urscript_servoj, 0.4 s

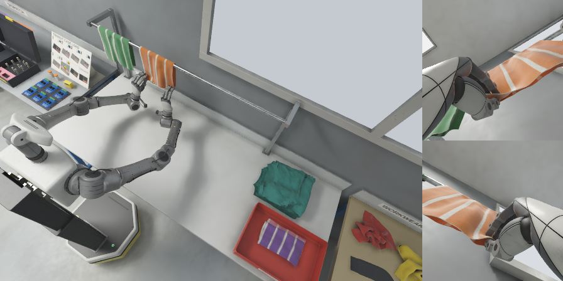R joints 56 28 -50 48 -116 -75 164, 825 -131 376, 87 16 47, -47 -1 88, 5, tips 18 44 131, 24 63 134, 6 67 134, -11 64 132. L joints 64 23 -68 41 -100 -83 157, 827 63 369, 87 -13 47, 47 1 -88, 1, tips 18 -46 130, 24 -62 134, 6 -65 134, -12 -63 132. Torso joints 732. Base. Camera -18 -797 1461, 50 19 -84, 50 -86 11
servoj([0.9756, 0.4941, -0.8778, 0.8313, -2.0269, -1.3057, 2.8547]) # right
rq_move(243) # right
set_thumb([0.018, 0.044, 0.131]) # right
set_index([0.024, 0.063, 0.134]) # right
set_middle([0.006, 0.067, 0.134]) # right
set_ring([-0.011, 0.064, 0.132]) # right
servoj([1.1091, 0.3976, -1.1895, 0.7184, -1.7425, -1.4457, 2.7323]) # left
rq_move(254) # left
set_thumb([0.018, -0.046, 0.130]) # left
set_index([0.024, -0.062, 0.134]) # left
set_middle([0.006, -0.065, 0.134]) # left
set_ring([-0.012, -0.063, 0.132]) # left
set_torso([0.732])
set_base([0.000, 0.000, 0.0000])

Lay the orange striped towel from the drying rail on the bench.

rq_move(221) # right
set_thumb([0.016, 0.035, 0.135]) # right
set_index([0.025, 0.066, 0.135]) # right
set_middle([0.007, 0.065, 0.136]) # right
set_ring([-0.011, 0.066, 0.132]) # right
rq_move(225) # left
set_thumb([0.016, -0.037, 0.134]) # left
set_index([0.024, -0.065, 0.135]) # left
set_middle([0.006, -0.068, 0.135]) # left
set_ring([-0.012, -0.064, 0.132]) # left
set_base([0.000, 0.000, 0.0001])
